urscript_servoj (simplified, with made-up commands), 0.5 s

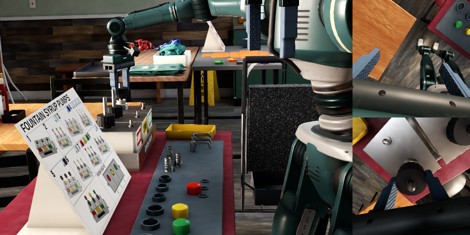R joints 93 78 -108 55 100 -78 -156, 397 -665 180, 1 0 -100, 74 68 0, 50. L joints -3 113 25 121 121 -95 38, 321 340 409, 0 0 -100, 0 -100 0, 110. Torso joints 481. Base. Camera 679 1116 499, -25 -94 -23, -96 26 -3
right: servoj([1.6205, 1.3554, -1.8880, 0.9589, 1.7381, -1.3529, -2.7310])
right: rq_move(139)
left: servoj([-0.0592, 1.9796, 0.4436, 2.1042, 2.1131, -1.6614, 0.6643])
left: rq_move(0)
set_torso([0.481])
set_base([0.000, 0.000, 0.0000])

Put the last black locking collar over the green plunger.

right: servoj([1.5256, 1.3241, -1.8934, 0.9163, 1.7933, -1.2703, -2.7546])
right: rq_move(161)
left: servoj([-0.0635, 1.9849, 0.4460, 2.1034, 2.1156, -1.6580, 0.6650])
set_base([0.000, 0.000, -0.0001])
